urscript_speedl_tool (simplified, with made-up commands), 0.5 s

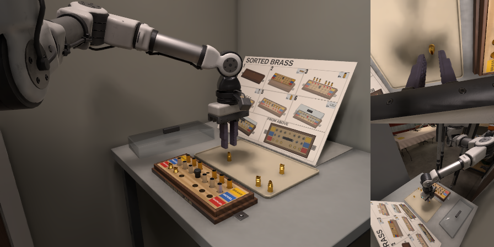R 107 312 741, -1 100 0, -84 -1 -54, 22. Base. Camera 374, -2 32 95, 100 6 0

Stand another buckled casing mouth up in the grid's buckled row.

speedl(in_tool([-0.001, 0.000, 0.031, 0.00, 0.00, 0.00]), a=5)
rq_move(204)
set_base([0.000, 0.000, 0.000])
